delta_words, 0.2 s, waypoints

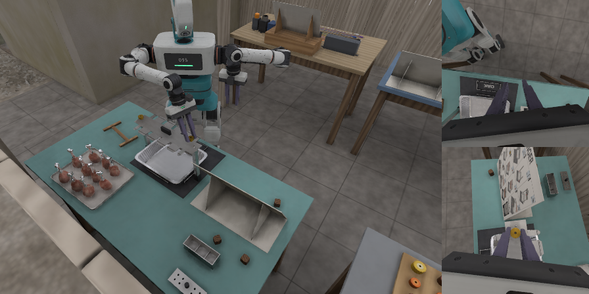R -142 810 884, 23 93 -29, -78 0 -62, 26. L 53 792 1137, 0 100 0, 94 0 -34, 38. Base. Camera 1091, 0 70 71, 100 1 0

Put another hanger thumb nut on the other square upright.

R right 2 down 2 near 3 close 26 L right 0 B500500500
